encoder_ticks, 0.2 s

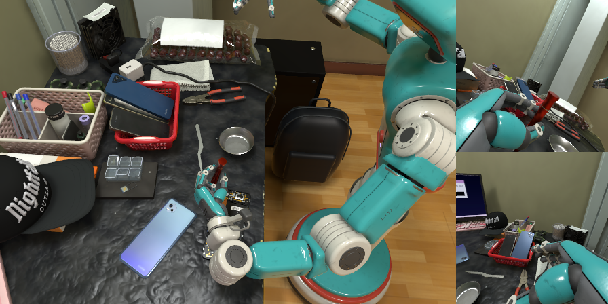R joints 84 45 -32 97 -91 74 -124, 423 -94 224, -5 79 -61, 99 10 5, 63, tips 10 -8 81, 14 69 82, 3 70 83, -8 70 80, -19 69 68. L joints 38 40 15 68 121 -84 3, 400 245 100, -9 -99 -6, -97 10 -23, 9, tips 6 -25 81, 14 -44 83, 4 -43 83, -7 -27 44, -14 -26 40. Torso joints 179. Camera 300 585 632, 15 -59 -80, -96 -27 2
3009,2560,1688,3151,1014,2895,636,63,10,-8,81,14,69,82,3,70,83,-8,70,80,-19,69,68,2483,2500,2214,2819,3419,1094,2087,9,6,-25,81,14,-44,83,4,-43,83,-7,-27,44,-14,-26,40,179

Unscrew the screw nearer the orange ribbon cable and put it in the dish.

3009,2560,1688,3152,1014,2895,636,63,10,-8,81,14,69,82,3,70,83,-8,70,80,-19,69,68,2490,2501,2210,2806,3421,1082,2082,0,6,-29,80,14,-42,82,4,-39,81,-7,-27,44,-14,-26,40,179
